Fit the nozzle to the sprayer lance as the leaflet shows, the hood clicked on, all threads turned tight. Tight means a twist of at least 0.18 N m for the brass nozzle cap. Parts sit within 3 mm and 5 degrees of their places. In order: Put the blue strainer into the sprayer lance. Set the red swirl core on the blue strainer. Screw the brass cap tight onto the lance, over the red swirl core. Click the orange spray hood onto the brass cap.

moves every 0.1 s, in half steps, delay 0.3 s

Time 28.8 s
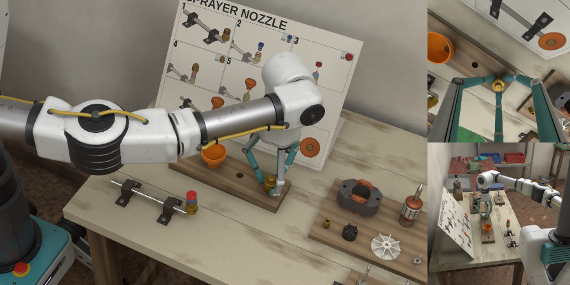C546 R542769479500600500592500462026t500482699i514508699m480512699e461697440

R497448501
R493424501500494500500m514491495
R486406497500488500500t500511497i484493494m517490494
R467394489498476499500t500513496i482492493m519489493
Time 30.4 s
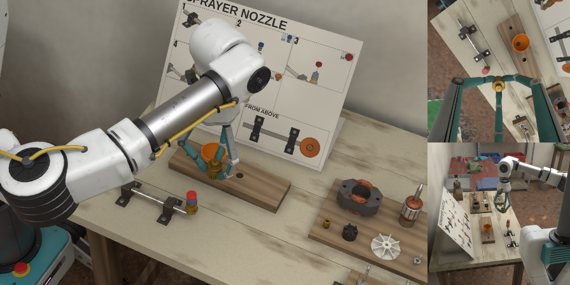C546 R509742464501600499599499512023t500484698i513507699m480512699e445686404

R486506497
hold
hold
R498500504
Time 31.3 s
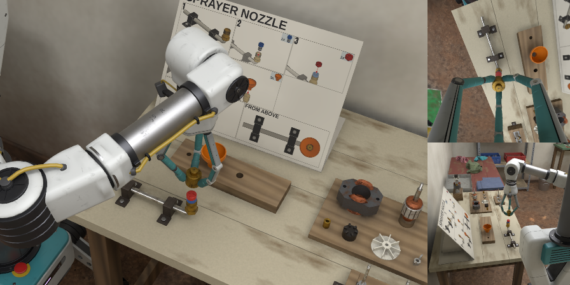C546 R500744460500600500595500530023t500484698i513508699m480512699e440687398

R494532506498490495500
R494534506498490495500
R493536505498490495500
R495536504
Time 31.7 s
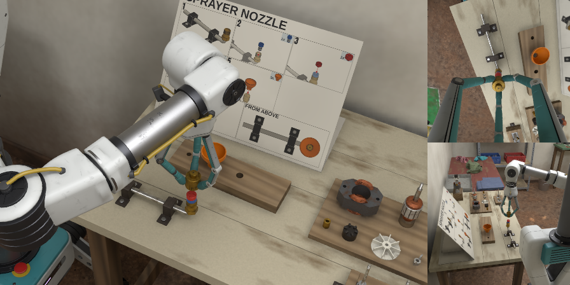C546 R500747461502600499594498533023t500484698i513508699m480512699e439689397

R496536503
R499532502
R499528502
R498522504
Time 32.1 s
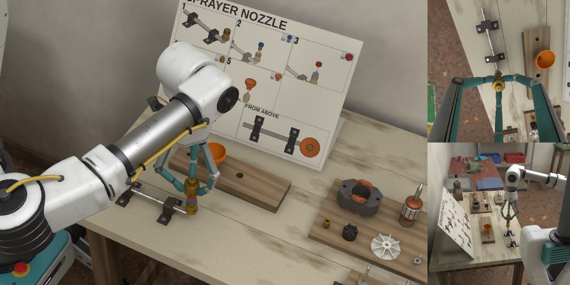C546 R500753461505600499593496537023t500484698i513508699m480512699e438691396

R498516504
hold
R498504504t500511497i480493493m523488491
R498502504
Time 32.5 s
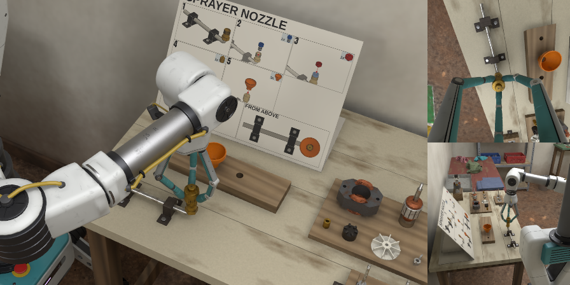C546 R500758461505600499593496538023t500484698i513508699m480512699e438694395

hold
hold
R499500502500544500500
R501502503500590500500
R501502503501626503500
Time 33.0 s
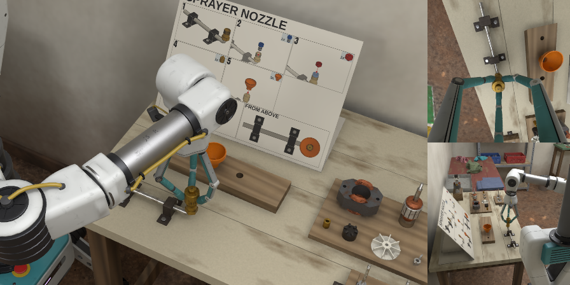C546 R500758461505600499593496538023t500484698i512507698m479512699e438695395

R502502501501642503500i480494493m523485491
R501502498501648503500
R501502498501650503500
R499502497502652501500
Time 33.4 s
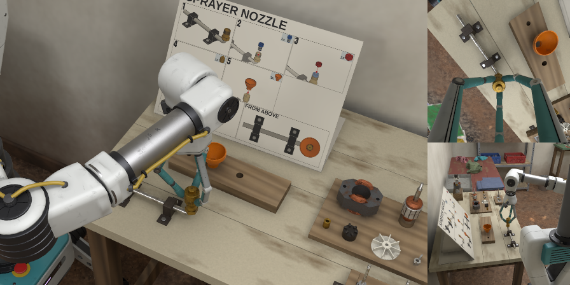C546 R500758461504600498600496494023t500485698i513507699m480514699e439695396

R497502496502652501500i478494492m522483490
R496502495502652501500
R496502495502652501500t500509497i476495492
R495502497502652501500i476496492m520482491
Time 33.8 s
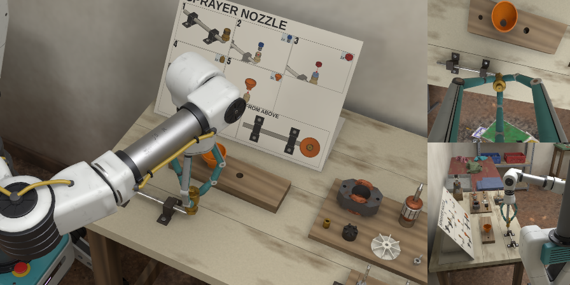C546 R501758461501600497573498432023t500485698i514508699m482514699e440696398

R495502497502652501500
R492502498502652501500
R491502500502652501500
R492502502500652500500
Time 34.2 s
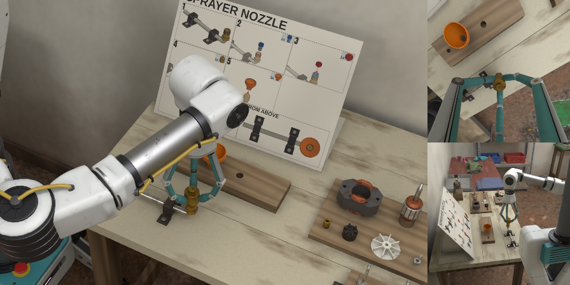C546 R501759461500600499501499400024t500484698i515507699m483513698e440697398

R492502502500650500500t500512497i475498492m519485492
R493502505501650503500
R494502508501650503500
R494502508501650503500
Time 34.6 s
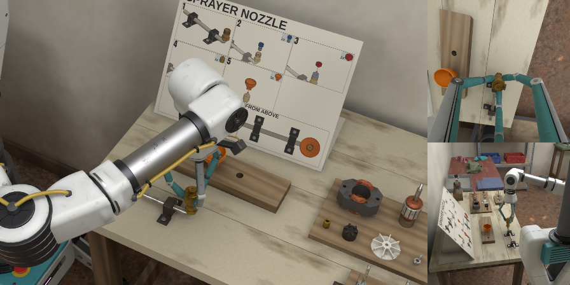C546 R501759460500600500422500438024t500483698i515506698m482511698e439699397

R495502509500652500500
R497502510500652500500
R497502510500652500500
R500502509502650501500
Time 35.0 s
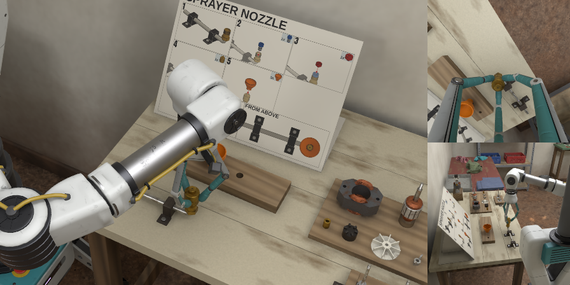C546 R501759459500600501400500503024t500482699i514507698m481511698e439700397

R500500509502650501500
R502500510502650501500
R502502508500652500500e498492499
R503502506500652500500
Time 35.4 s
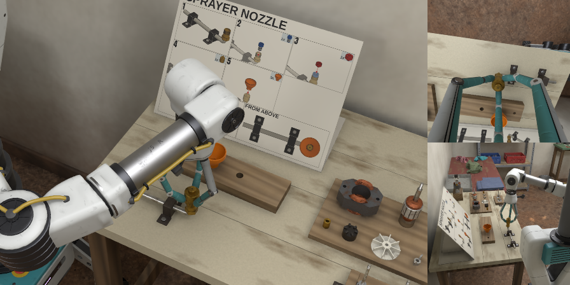C546 R500759459500600500441500581024t500483699i514507698m481511698e439701397

R503502506500642500500t500510497i484496495m516489494
R504502505t500503499i494499498m505496498
R505502503501536498500t500499500i500501500m499500500
R504502502501466498500t500499500i500502500m498500500
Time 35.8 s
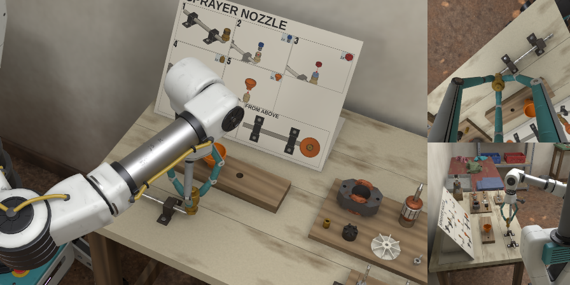C546 R500759460500600500517500599024t500483699i514507698m481511698e439701397

R502500501501414498500t500499500i500502500m498501500
R501498503500380500500t500499500i500502500m497502500
R501498503498364499500t500495500i505503500m496503500
R499498502498358499500t500493500i507504500m497502501
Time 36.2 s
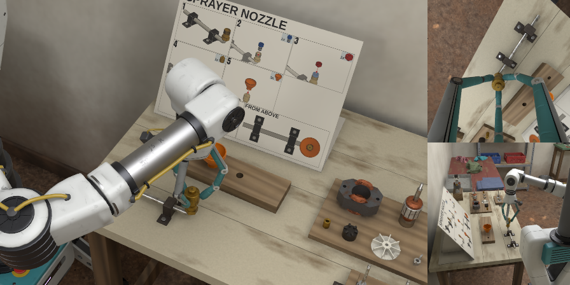C546 R500759460500600500533500594028t500480699i517508699m480511698e439701397

R499498502500356500500m499501501
R499498502500356500500t500498501i502502501m501500501
R499498502500356500500
R498498504500356500500t500501500
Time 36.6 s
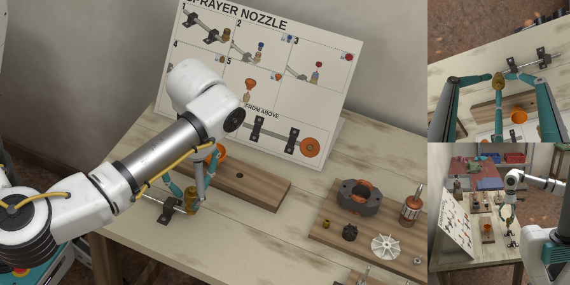C546 R501759460500600500463500593040t500474699i522512699m476514699e439700397

R498498504500354500500
R499498502501354498500
R499498502501354498500
R499498502501356498500
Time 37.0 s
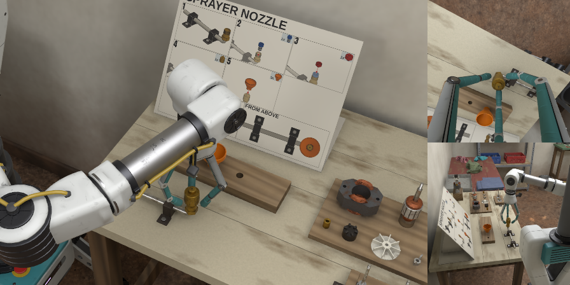C546 R500759460500600501409499541041t500473700i523513700m477514700e439699397

R499498502500356500500
R498498504498356499500
R500498504498356499500
R500498504500356500500
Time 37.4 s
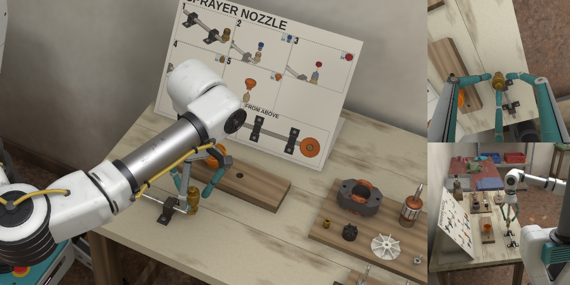C546 R500759460500600501406500465040t500474699i523513700m477514700e439698397

R499498502500356500500
R499498502500354500500
R499498502500354500500
R498498504500354500500
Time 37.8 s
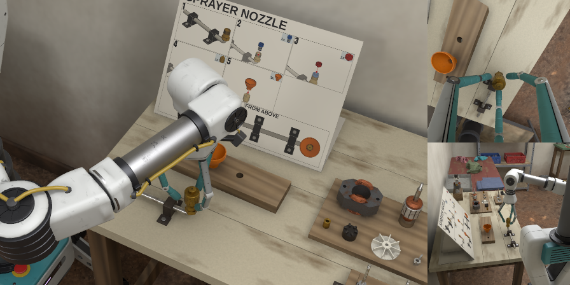C546 R500759460499600500458500409040t500474699i523513700m477514700e439697397

R498498504500356500500
R498498504500356500500
R499498502500356500500
R499498502500356500500
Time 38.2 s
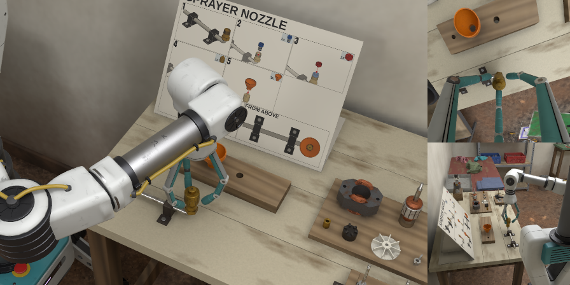C546 R500759460499600499534500406040t500474699i523513700m477514700e439696397

R499498502500358500500t500502500i497498500m502498500
R499498502500376500500t500505500i495497500m504497500
R498498504500400500500m504497500
R498498504500436500500t500505500i495497500m505497500
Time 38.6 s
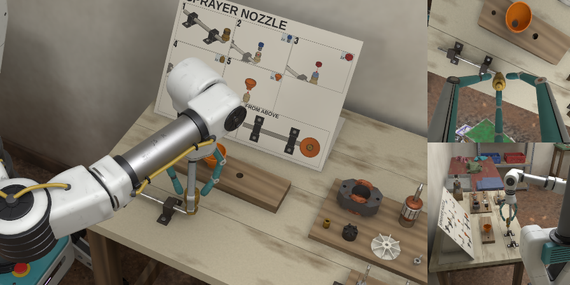C546 R500759460500600499590500457040t500474699i523513700m477514700e439696397

Rt500505500i495497500m505497500
R499498502500486500500t500505500i499500500m501500500
Rt500501500i497498499m503499499
Rt500506498i490493496m511494496
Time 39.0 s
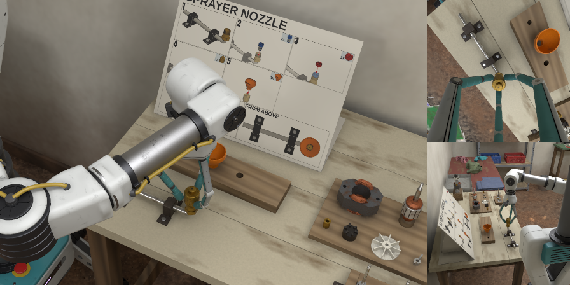C546 R500759460500600500600500507028t500480699i518510700m482510700e439695397

Rt500512495i482488493m519490493
R499498502500508500500t500516494i478487491m523488491
R498498504500546500500i478488491
R498496504500590500500
R500496504500626500500i477489491m521488492
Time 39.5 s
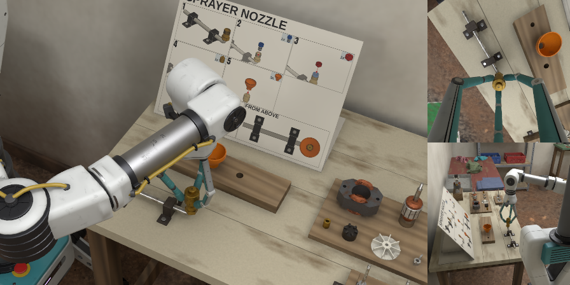C546 R500759460500600500599500511025t500482699i517509699m483509699e439695397

R501496503500644500500
R499498502500650500500
R499498502500654500500
R499498502499654502500
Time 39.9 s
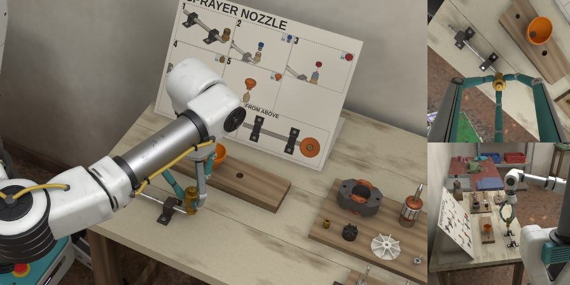C546 R500759460500600500597500474024t500483698i517509699m484510699e439696397

R499496502499654502500
R499496502499654502500
R499496502500656500500
R497498501500656500500e497500496
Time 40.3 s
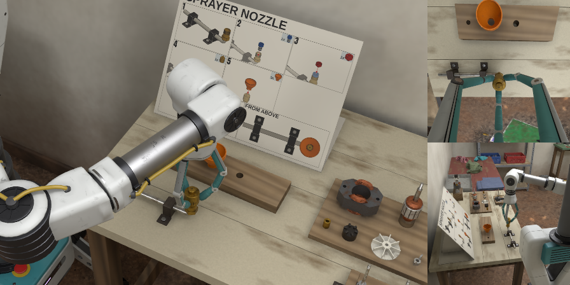C546 R500759460500600500548500412024t500483698i517509699m484509699e439697397

R497498501500656500500
R497498501500654500500
R496496503500654500500i476490491
R496496503499654502500
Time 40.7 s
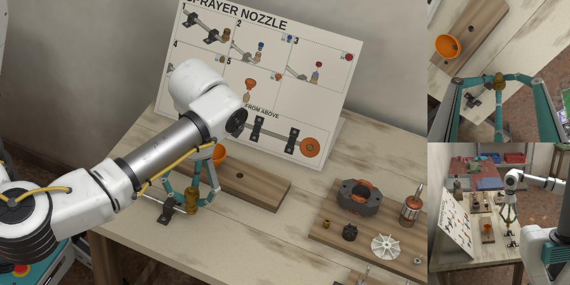C546 R501759460499600500467500406024t500482698i517509699m484509699e439697397

R496498503499654502500
R496498503499656502500
R496498503500656500500
R496498503500656500500
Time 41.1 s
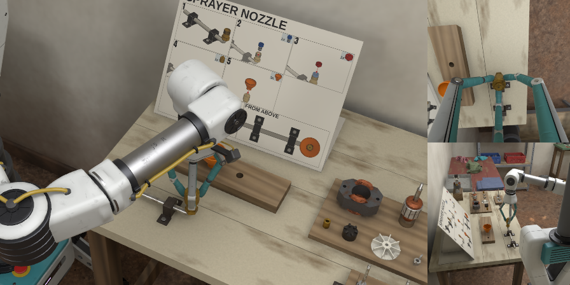C546 R501760460500600501408500461024t500482699i517509699m484509699e439697397

R496498503500654500500
R498498504500654500500
R498496504500654500500
R498496504500654500500
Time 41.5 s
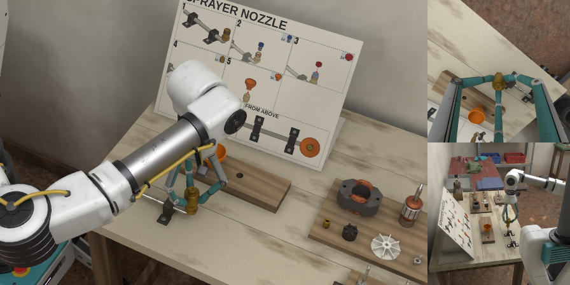C546 R501760460500600501409500542024t500482699i516510699m483509699e439699396

R498496504500654500500i478488491m522490492
R498498504500654500500
R498498504500646500500t500511497i484491494m516492494
Rt500504499i494497498m505497498
